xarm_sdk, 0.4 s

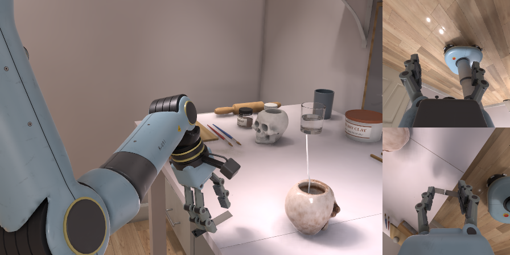R 394 -399 795, 26 -26 -93, -92 22 -32, 53. L 476 241 814, -13 0 -99, 0 -100 0, 104. Camera -248 -659 1222, 85 41 -33, 44 -90 0
right.set_servo_cartesian([394.5, -399.4, 794.8, -160.9, -10.6, -106.9])
right.set_gripper_position(436)
left.set_servo_cartesian([475.9, 240.6, 813.8, -179.8, 7.7, 0.0])
left.set_gripper_position(850)

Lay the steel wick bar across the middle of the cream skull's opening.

right.set_servo_cartesian([370.0, -376.8, 800.6, -126.4, -5.6, -109.4])
right.set_gripper_position(386)
left.set_servo_cartesian([475.6, 241.0, 813.8, -179.8, 7.6, 0.0])
